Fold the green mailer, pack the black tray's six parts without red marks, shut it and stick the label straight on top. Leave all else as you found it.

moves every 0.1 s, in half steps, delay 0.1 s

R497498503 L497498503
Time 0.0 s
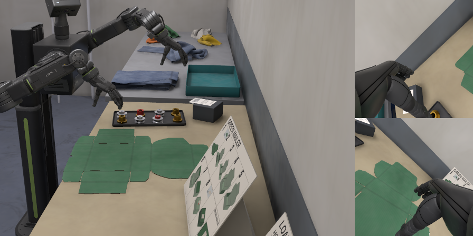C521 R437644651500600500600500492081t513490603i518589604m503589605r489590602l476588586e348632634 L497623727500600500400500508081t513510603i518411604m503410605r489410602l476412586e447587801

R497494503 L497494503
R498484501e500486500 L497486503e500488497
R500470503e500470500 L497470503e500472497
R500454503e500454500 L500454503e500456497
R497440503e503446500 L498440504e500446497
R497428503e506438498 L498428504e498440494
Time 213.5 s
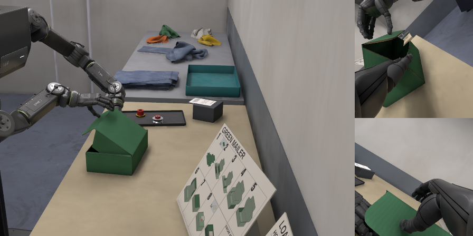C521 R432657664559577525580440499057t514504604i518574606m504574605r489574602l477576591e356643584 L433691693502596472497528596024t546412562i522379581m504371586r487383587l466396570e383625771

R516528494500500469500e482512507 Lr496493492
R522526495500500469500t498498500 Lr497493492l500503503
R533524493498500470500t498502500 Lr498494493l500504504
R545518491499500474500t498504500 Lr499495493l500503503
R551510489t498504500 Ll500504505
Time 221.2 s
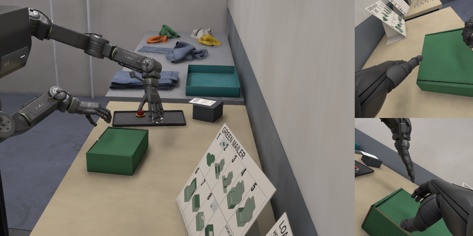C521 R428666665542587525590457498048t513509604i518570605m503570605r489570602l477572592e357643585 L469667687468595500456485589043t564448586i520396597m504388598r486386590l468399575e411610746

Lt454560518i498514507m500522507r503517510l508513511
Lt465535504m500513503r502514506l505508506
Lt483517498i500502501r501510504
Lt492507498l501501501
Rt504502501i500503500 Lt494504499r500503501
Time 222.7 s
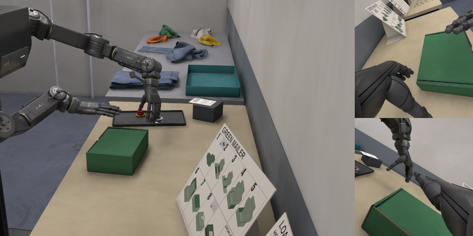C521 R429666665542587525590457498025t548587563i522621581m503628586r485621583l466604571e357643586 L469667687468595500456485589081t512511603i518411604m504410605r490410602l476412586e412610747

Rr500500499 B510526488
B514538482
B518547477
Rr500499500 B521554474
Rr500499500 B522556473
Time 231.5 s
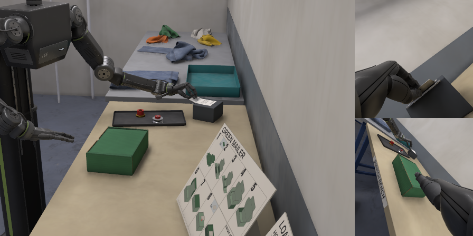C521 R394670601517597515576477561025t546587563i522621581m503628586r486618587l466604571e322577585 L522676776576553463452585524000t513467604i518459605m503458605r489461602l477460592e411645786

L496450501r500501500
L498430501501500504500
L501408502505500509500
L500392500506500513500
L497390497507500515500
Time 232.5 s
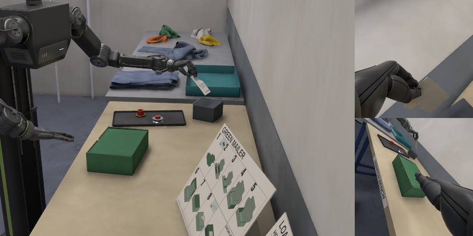C521 R394670601517597515576477561025t546587563i522621581m503628586r486619585l466604571e322577585 L521650777571562466445579527000t513467604i517458605m503458605r490463602l477460592e405634807

hold
B500497502
L498498501 B499489509
Le500502494 B497478519
B495466528
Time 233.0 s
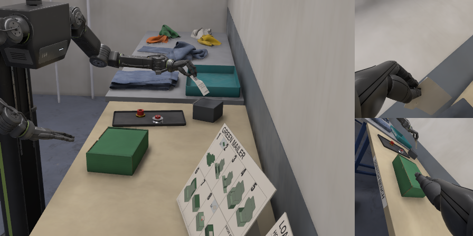C521 R395670600517597514575478562025t546587563i522621581m503628586r486619585l466604571e324577580 L519651778571562467444579526000t513467604i517458605m503458605r490463602l477460592e401634804

B495456536
B495448543
B494443547
B494439550
Rr500499500 B494438551
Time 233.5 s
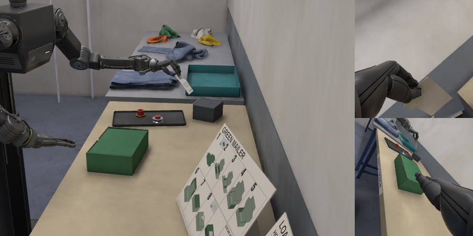C521 R401670583515597517565477573025t546587563i522621581m503628586r486619585l466604571e335577552 L497650778576561478441579518000t513467604i517458605m503458605r490463602l477460592e374634784

Rr500502497 B494440550
B494444546
B495451541
B495459535
B496469526
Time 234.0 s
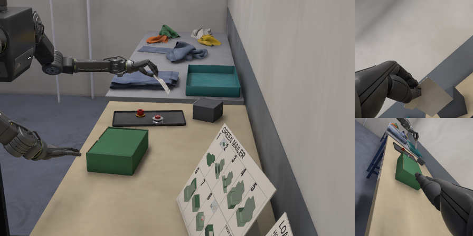C521 R411670566512597520551477583025t546587563i522621581m503628586r486619586l466604571e350577525 L471649774578561492439579507000t513467604i517458605m503458605r490463602l477460592e351634762

B498480516
B499492507
hold
hold
hold
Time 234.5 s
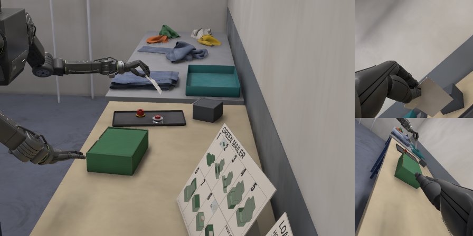C521 R414670563511597520548477585025t546587563i522621581m503628586r486619585l466604571e353577521 L466650774579561495439579504000t513467604i517458605m503458605r490463602l477460592e347634757

hold
hold
hold
hold
hold
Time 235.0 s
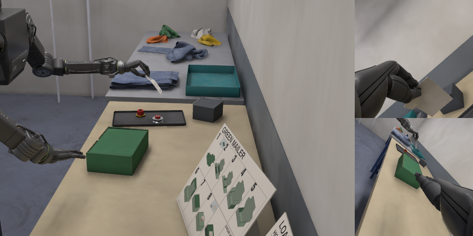C521 R414670563511597520548477585025t546587563i522621581m503628586r486619585l466604571e353577521 L466650773579562495439579505000t513467604i517458605m503458605r490463602l477460592e347634757

L490500457
L482502413499502498500
L475502377
L470502365500504497500
L471502363
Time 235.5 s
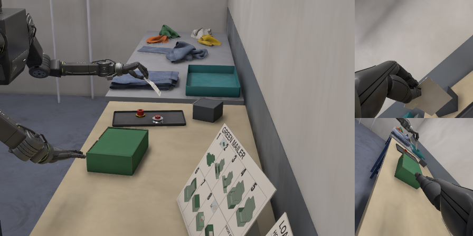C521 R414670563511597520548477585025t546587563i522621581m503628586r486619585l466604571e353577521 L463650760579561494439579505000t513467604i517458605m503458605r490463602l477460592e341636756

L471504363499504498500
L472504364499504498500
L472502364499504498500
Rr500499500 L472502364499504498500e491520474
Rr500502497 L472502364499504498500t502488495i499510496m501504498r500501499e497524471
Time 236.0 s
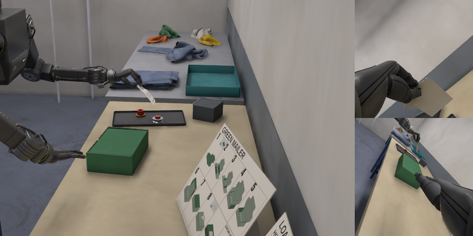C521 R414670563511597520548477585025t546587563i522621581m503628586r486619585l466604571e353577521 L458651732579560493440580506000t513467604i517458605m503458605r490463602l477460592e336639751

L472502364497504497500e502528465
Rr499504495 L472502364499504496500
L472502364500506497500
L472502364
L472502364499504498500
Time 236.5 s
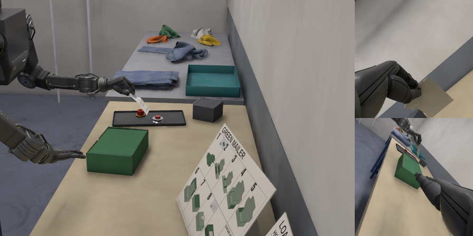C521 R414670563511597520548477585025t546587563i522621581m503628586r485619585l466604571e353577521 L453652704580559491441581507000t513467604i517459605m504458605r490464601l477460592e337646742

L473502366499504498500e505538422
L472502364e504536418
L472502367499504498500e503532414
L470502365499504498500e500530406
L472502367499504498500e501524405
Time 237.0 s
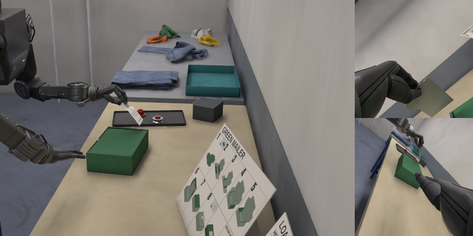C521 R414670563511597520548477585025t546587563i522621581m503628586r485619585l466604571e353577521 L448653676580558490442581508000t513467604i517459605m504458605r490464601l477460592e338654724

L472502364499504498500e518518422
L474502373499504498500e536510446
L481500409e535506470
L488500452
Rr500499500
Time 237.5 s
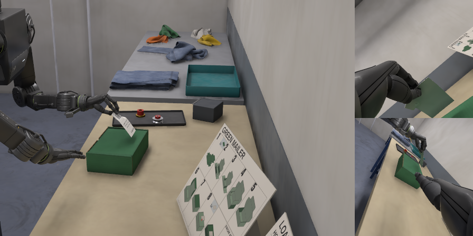C521 R414670563511597520548477585025t546587563i522621581m503628586r485619585l466604571e353577521 L443653651581557488443582509000t513467604i517459605m504458605r490464601l477460592e342656713

Rr500502497
Rr500503496 L497498500500502500500
hold
hold
R523506533500496500500 L497524503e506498510
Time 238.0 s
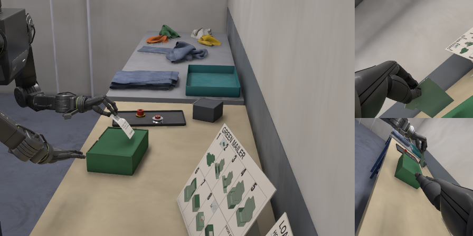C521 R414670563511597520548477585025t546587563i522621581m503628586r485619585l466604571e353577521 L443653650581558487443582509000t513467604i517459605m504458605r490464601l477460592e343656713

R547514565500492500500 L494546505501500504500e503498513
R566520591500490500500 L487558506502500512500
R574520600499488498500 L480556507503500519500
R575518602499488498500 L474554506503500529500
R575518602499488498500 L474550506505500537500
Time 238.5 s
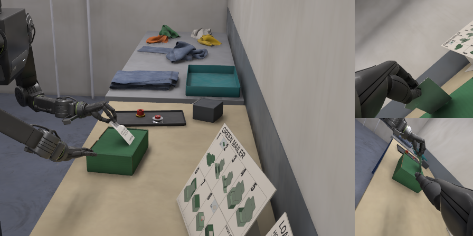C521 R424674577509597521542477588025t546587563i522621581m503628586r485619585l466604571e361593523 L441662650577563488438578510000t513467604i517459605m504458605r490464601l477460592e341656715

R575520602499488498500 L483542504505500537500
R575520602500488497500r500499500 L493530501506500532500
R576520603500488497500r500502497 L498518501504500520500
R571518597499490498500
R549512571499492498500
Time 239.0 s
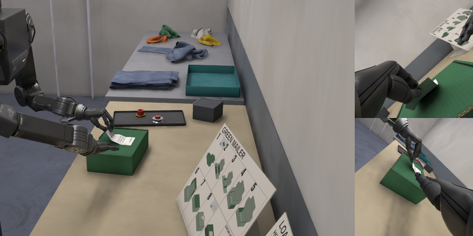C521 R440678597507597522534477591025t546587563i522621581m503628586r486618587l466604571e377609532 L438670651562578490423562512000t513467604i517459605m504458605r490464601l477460592e342656715

hold
R507500515
hold
hold
hold
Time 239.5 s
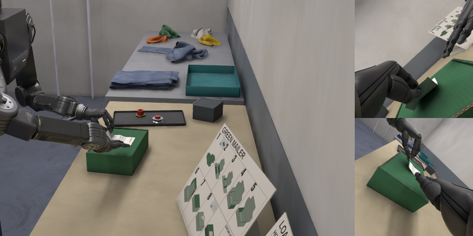C521 R445680604507597521532477592025t546587563i522621581m503628586r486619585l466604571e381611536 L438670651561579490422562513000t513467604i517459605m504458605r490464601l477460592e343656715

hold
hold
R497498503
hold
hold
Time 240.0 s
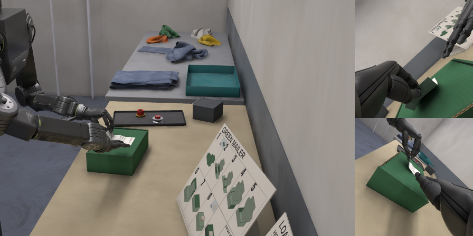C521 R445680604507597522532477592025t546587563i522621581m503628586r486619585l466604571e381611536 L438670651561579490422562513000t513467604i517459605m504458605r490464601l477460592e343656715

R506504545 L498498504500502500500
R512508586 L500498506500504500500
R520512619 L500498506500506500500
R522514625 L499500508
R516520596 L498500507500504500500
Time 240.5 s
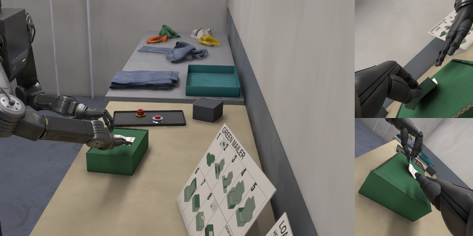C521 R447682617507597521532477592025t546587563i522621581m503628586r486619585l466604571e389615543 L438670651561579489423562514000t514467604i517459605m504458605r490464601l477460592e343656716

R508528559
R502532527
R499534511
R498524504
Rr500499500
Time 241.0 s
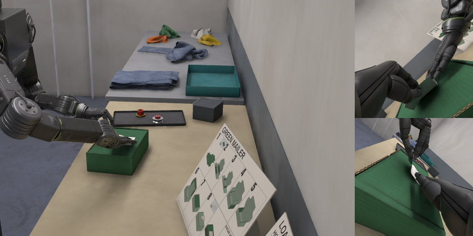C521 R449687627507597522532477592025t546587563i522621581m503629585r486620584l466604571e392620549 L438670651561579488423562515000t514467604i517458605m504459605r490464601l477460592e343655717

Rr500501498 Lt500488496
Ri501501499m501499502
Rr499502498
Rm501498503r499502498
R497506503m500499502r499501498 Lt500494498i500505498m500502499
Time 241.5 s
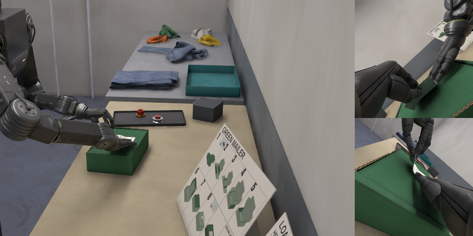C521 R449688627508597523532476592027t546587563i523622580m504631584r485622582l466604571e391621549 L438670651561579488423562515000t514467604i517458605m504458605r490464601l477460592e343655717

R497508503m500498502r500501498 L500500503500498500500t501500500i500499500m500501500
R498508501m500497503r500501498 L498500501500496500500t501501500m500499500r500499500l500499500
R498508501r500500498 Lt500502500i500498501m500498500r500498500l500498500
R498508501r500500498 L498498501500496500500t500502499i500498500m500497499r500497500l500497500
Rm500496504r500500498 L498498501500496500500t500503500i500497500m500497500r500496500l500497500
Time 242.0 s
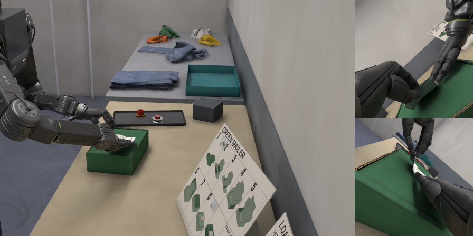C521 R449689627508597523532475592027t546587563i523622580m504631584r485622581l466604571e391621549 L438670651561579490423562514000t513469604i517456606m504457605r490462601l477459592e343656716

Rm500497503r500501497 L494498502t500510500i500490499m500490500r499488501l499488500
Rm500496504r500502496 L484498503500504500500t500514500i500486500m500489500r499484501l499487500
Rm500497503r500502496 L475496505t499514500i500490500m500490500r500487501l500490500
Rm500495504r500502495 L470496507499506498500t499507500r501491500l500493500
Ri499499501m500496502r500502494 L463484515498504501500t499498500m499498500r501496500l501495500
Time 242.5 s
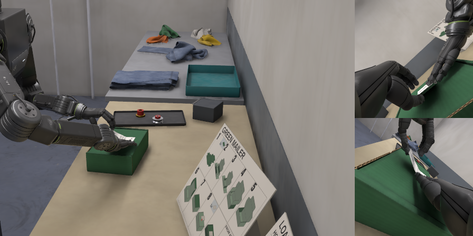C521 R449689627508597524532475591027t546587563i523622580m504631584r485623580l466604571e391621549 L436670652561579489423562515026t513483604i517444605m504444605r489446602l476445592e341655717

Rm500496503r499503494 L454464529500506503500t500494500
R497498500m500497501r500500499 L457448555501508504500e489478580
R497486500m500494505r500499503e510480494 L473448583501514507500
R490480501i500498502m500495505r500498504 L493456603503518510500
R481482503i500498502r500496505 L506460615505522512500
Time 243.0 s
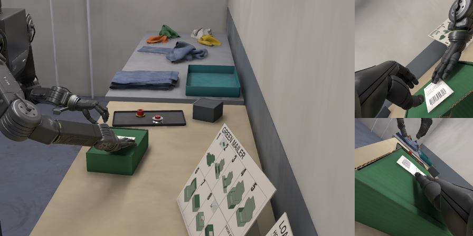C521 R448688627508597522532476592026t546587563i522621580m504629583r485625578l466604571e392619549 L429663661558580486422559519022t513478604i517443605m503443605r490443602l477441592e339650734

R475494505m500498503 L515466618505524512500
R477512504m500501501 L523470617506526513500
R484520503 L530474616506528513500
R490518501i500501500m500502499 L537478615506530513500
R494514500m501499501 L536482598505524512500
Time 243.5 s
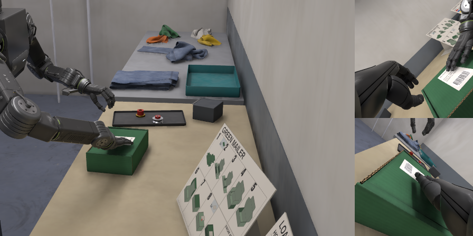C521 R445688628508597522532477592026t546587563i522620581m503630584r484622581l466604571e391619547 L433657685547586479422551536022t513478604i517443605m503443605r490443602l477441592e348627764

L523486564
R488506502i501500500m501498503r501499502
R474504503m501496505r502499502 L502496512
R461504507i501499501m502496506r502498503
R454504507i501499501
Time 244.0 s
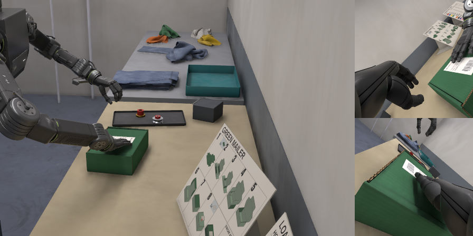C521 R443689628508597523532476591028t546587563i522623579m502632582r484624579l466604571e390619547 L436655695541588477423547543022t513478604i517443605m503443605r490443602l477441592e350616770

R448506507
R448506507i501498502m502494507r502497504
R447506508i500497502m503494507
R447506508i500497503
R445506507m503494507r501497503
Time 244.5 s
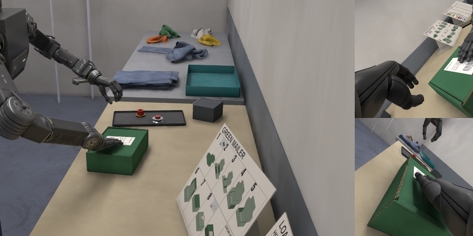C521 R434689630508597523532476591027t546587563i523621580m503631583r485623580l466604571e387618544 L436655695541588477423547543022t513478604i517443605m503443605r490443602l477441592e350616770

R445506507i501497503m503493507
R455506506m503493507r501497503
R470508502i501497503r501496504e477518498
R484508500r501496505e486516502
Rm504494507e493512504
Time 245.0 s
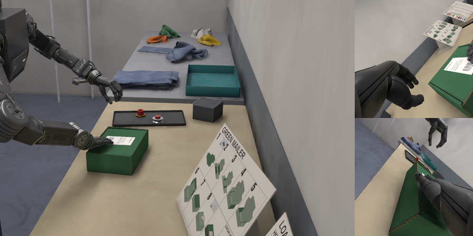C521 R426689631508597523532475591025t546587563i522620581m503630584r485622581l466604571e382620542 L436655695541588477423547543022t513478604i517443605m503443605r490443602l477441592e350616770

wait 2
Ri501498502m504492508r502496504
hold
Rm504492508
Ri501499502m504492509r502496504
L497498497
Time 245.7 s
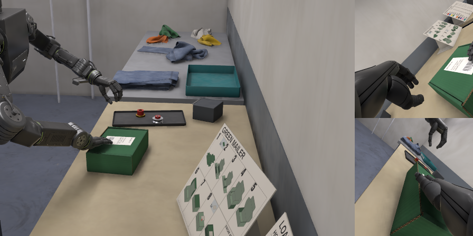C521 R426689631508597524533475591025t546587563i522620582m503630584r485622581l466604571e382621542 L436655695541588477423547543022t513478604i517443605m503443605r490443602l477441592e350616770

Ri501498503
Ri501499501r502495505
Ri501500501 L499500498
Rm504492508r502495505
hold
Rr502495506
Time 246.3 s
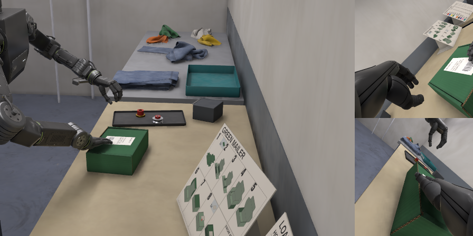C521 R426689631509597524532475591026t546587563i523620582m503630585r485621582l466604571e382621542 L436655695541588477423547543022t513478604i517443605m503443605r490443602l477441592e350617770

R495502497i499500500m504490509
R497470490i499500500
R499436477i500501499r502496505
R502422446m502491508r501497503e488436455
R502426415i500501498m498501499r499503497e476420444
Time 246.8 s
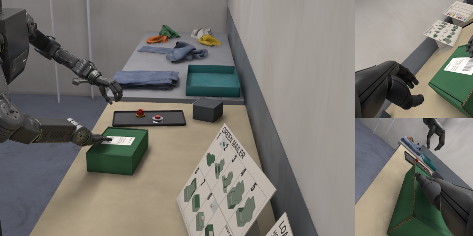C521 R426682628508597522532477592021t546587563i523621581m507620593r487617587l466604571e380616538 L436655695541588477423547543022t513478604i517443605m503443605r490443602l477441592e350617770

R499438393m497506495r498504495e463414440
R499446383m497507494
R497448382i500501499m498505496
R499448381m499504497
R500448382
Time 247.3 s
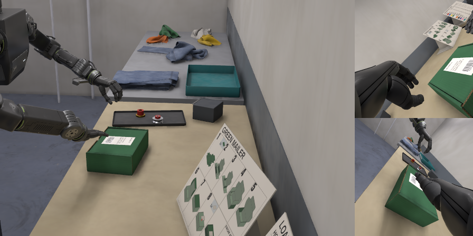C521 R426671605507597521532477592025t546587563i522620582m504628587r485621582l466604571e370600527 L436655695541588477423547543022t513478604i517443605m503443605r490443602l477441592e350617770

R500450388i500502498
R501462418m500500499
Rm500501499
Rm500500499
hold
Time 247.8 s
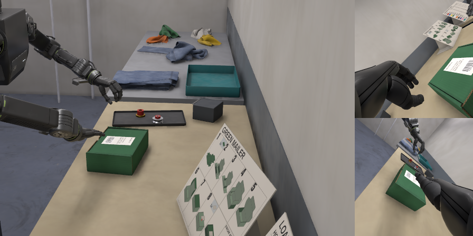C521 R426664590507597522532477592026t546587563i522621581m504630585r485621582l466604571e363591523 L436655695541588477423547543022t513478604i517443605m503443605r490443602l477441592e350617770

hold
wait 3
R496500498
hold
hold
hold
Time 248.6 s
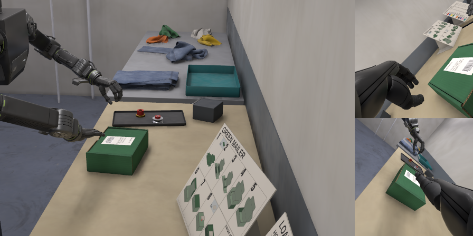C521 R426664590507597521532477592025t546587563i522621581m504629585r485621582l466604571e363591523 L436655695541588477423547543022t513478604i517443605m503443605r490443602l477441592e350617770

B501499499
B507495493
R500500500 B517487482
B528478470
B538471460
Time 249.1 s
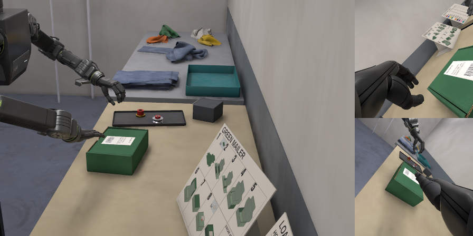C521 R429663581509597520536478590025t546587563i522621581m504629585r485621582l466604571e364591517 L444655685541588475426548547022t513478604i517443605m503443605r490443602l477441592e363617764

B544466453
B546464450
B544465452
B539469457
B531475466
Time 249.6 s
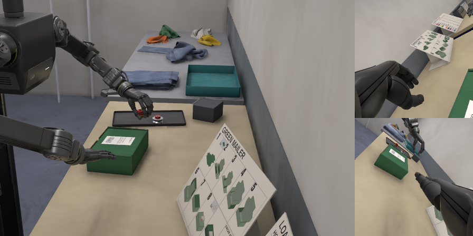C521 R440664545512597519552477583025t546587563i522621581m504629585r485621582l466604571e363591494 L474656644535588469435547559022t513478604i517443605m503443605r490443602l477441592e406617738

B520484478
B508493491
hold
hold
hold
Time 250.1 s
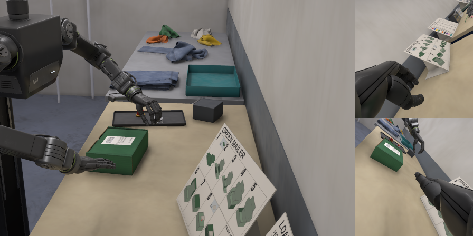C521 R440664537513597519555477581025t546587563i522621581m504629585r485621582l466604571e362591489 L477655636534588467437547562022t513478604i517443605m503443605r490443602l477441592e415616731

hold
hold
hold
hold
hold
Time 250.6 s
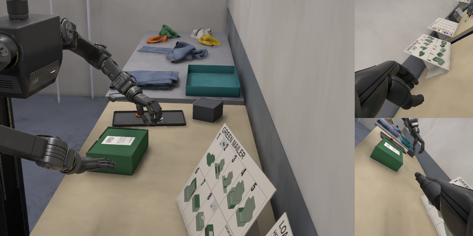C521 R441664537513597519555477580025t546587563i522621581m504629585r485621582l466604571e363591489 L478655635534588467437547562022t513478604i517443605m503443605r490443602l477441592e415617731

hold
hold
hold
L509502492489496509500t500506500i500494500m500494500r500494500l500494500
L520504486477490519500t500509500i500491500m500491500r500491500l500491500
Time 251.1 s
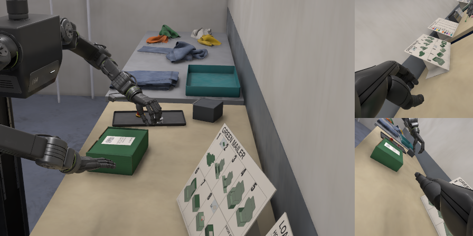C521 R441664537513597519555477580025t546587563i522621581m504629585r485621582l466604571e363591489 L478655635533588466436547561024t513479604i517442605m503442605r490442602l477440592e415617730

L529506481469486526500l500493500
L532508479465484527500
L533508477464484528500
L533508477464484528500
L533508477465484530500
